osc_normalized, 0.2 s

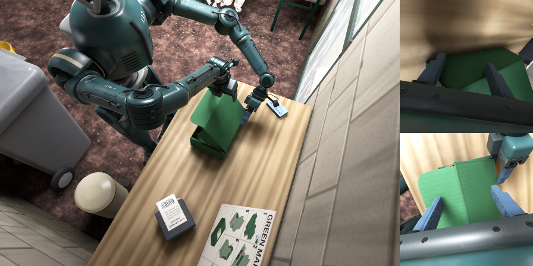R 442 61 1018, 10 25 -96, 99 -5 9, 84. L 556 83 854, -12 -64 -76, -3 -76 64, 70. Base. Camera 586 -478 1783, -19 40 -90, 91 42 0

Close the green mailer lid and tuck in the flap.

[-0.032, 0.001, -0.205, -0.002, -0.125, 0.000, -0.53, 0.000, 0.000, 0.000, 0.000, 0.000, 0.000, -0.28, 0.000, 0.000, 0.000]
